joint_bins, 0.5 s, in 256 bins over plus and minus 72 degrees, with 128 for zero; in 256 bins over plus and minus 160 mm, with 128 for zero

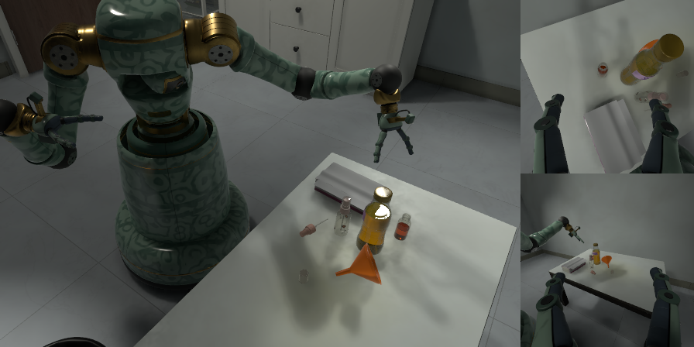R joints 22 19 23 143 101 -82 58, 350 -107 323, 33 94 -7, 94 -33 4, 83, tips 0 -50 96, 0 49 97. L joints 1 52 54 94 63 -86 78, 355 540 192, 53 7 -85, 24 -97 7, 83, tips 0 50 96, 0 -49 97. Torso joints 39. Camera 1008 124 730, -76 12 -64, 16 99 0

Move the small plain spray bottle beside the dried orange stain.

128 128 128 128 128 128 128 255 128 128 128 128 128 128 152 120 111 107 110 138 108 255 128 128 128 128 128 128 128
